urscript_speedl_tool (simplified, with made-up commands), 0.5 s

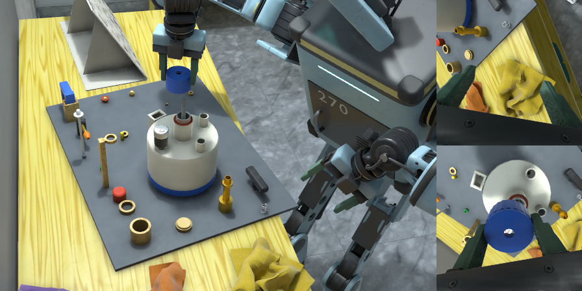R -47 779 1104, -1 100 0, 98 1 -18, 58. L 277 880 849, -46 85 25, 75 53 -40, 90. Base. Camera 1911, 4 67 74, 100 -6 0

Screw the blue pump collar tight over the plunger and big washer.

right: speedl(in_tool([-0.020, 0.026, 0.031, 0.00, 0.00, -0.28]), a=5)
right: rq_move(143)
left: speedl(in_tool([0.000, 0.000, 0.000, 0.00, 0.00, 0.00]), a=5)
left: rq_move(46)
set_base([0.000, 0.000, 0.000])
